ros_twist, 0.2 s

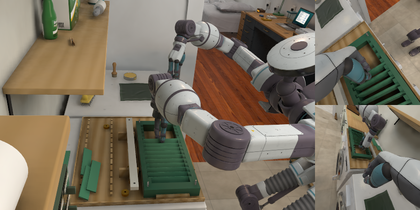R 551 -401 189, 0 0 -100, 58 82 0, 0, tips 22 51 153, 33 64 154, 9 63 154. L 659 -38 53, 0 54 -84, 1 84 54, 0, tips 22 -48 153, 30 -69 154, 5 -69 154. Base. Camera 873 1059 825, -14 -87 -48, -99 12 7

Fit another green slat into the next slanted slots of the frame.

right_twist: {linear: {x: 0.000, y: 0.000, z: 0.000}, angular: {x: 0.00, y: 0.00, z: 0.00}}
right_gripper: {position: 0.000}
right_thumb: {thumb_x: 0.000, thumb_y: 0.000, thumb_z: 0.000}
right_index: {index_x: 0.000, index_y: 0.000, index_z: 0.000}
right_middle: {middle_x: 0.000, middle_y: 0.000, middle_z: 0.000}
left_twist: {linear: {x: 0.000, y: 0.000, z: 0.000}, angular: {x: 0.00, y: 0.00, z: 0.00}}
left_gripper: {position: 0.000}
left_thumb: {thumb_x: -0.009, thumb_y: 0.087, thumb_z: 0.041}
left_index: {index_x: 0.004, index_y: -0.059, index_z: 0.027}
left_middle: {middle_x: -0.003, middle_y: -0.029, middle_z: 0.019}
cmd_vel: {linear: {x: 0.000, y: 0.000}, angular: {z: 0.00}}
